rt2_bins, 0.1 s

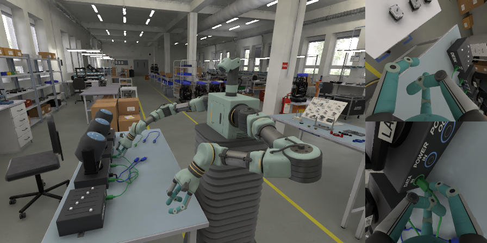R 682 -339 893, 63 0 -78, -78 -1 -63, 24, tips 0 29 102, 12 9 148, -11 12 148. L 463 378 1019, 64 1 -77, 77 0 64, 35, tips 0 -28 102, 21 -12 147, -21 -13 147. Base. Camera 573 932 1505, -27 -92 -29, -96 28 1

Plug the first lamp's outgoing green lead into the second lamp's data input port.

0 128 128 128 128 128 128 239 128 128 128 135 133 131 121 133 131 128 128 128 128 128 128 191 128 128 128 128 128 128 128 128 128 128 128 128
